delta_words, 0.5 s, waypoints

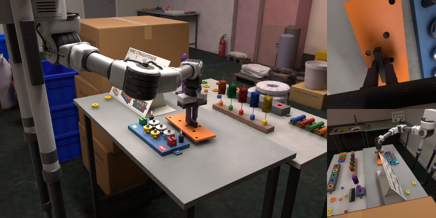R 114 509 1109, 0 100 0, -89 0 -45, 14. Base. Camera 550, 0 38 93, 100 0 0

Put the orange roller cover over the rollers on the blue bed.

R left 24 up 65 near 11 ccw 31 close 14
